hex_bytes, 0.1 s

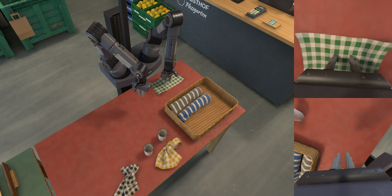R -48 1043 803, -1 100 0, -92 0 39, 16. L 152 1202 1054, 0 100 0, -80 0 -61, 40. Base. Camera 1216, -1 80 59, 100 1 0

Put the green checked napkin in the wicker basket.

800800800800800800DAF800800800800800800B11800800800
